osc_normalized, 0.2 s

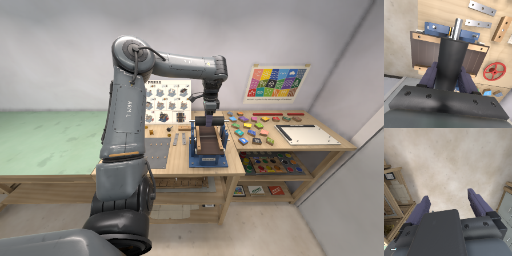R 420 -331 260, 0 0 -100, 0 -100 0, 94. L 323 647 223, 0 0 -100, 11 99 0, 50. Base. Head 83 36. Camera 170 86 603, 10 80 -59, 99 -12 0

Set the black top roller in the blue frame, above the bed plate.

[0.000, 0.000, 0.000, 0.000, 0.000, 0.000, -1.00, 0.001, 0.006, -0.107, 0.000, 0.000, 0.000, 0.16, 0.000, 0.002, 0.000, 0.000, 0.000]
